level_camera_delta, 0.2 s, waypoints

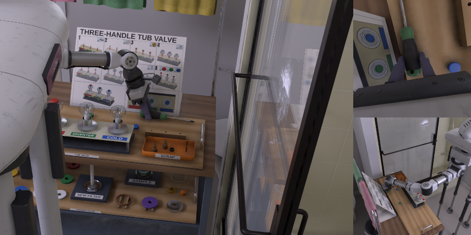R -47 830 1387, 38 92 -4, -10 0 -100, 33. Base. Camera 1700, 3 52 85, 100 -7 0

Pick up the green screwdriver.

R501474500501502500497 B500500500
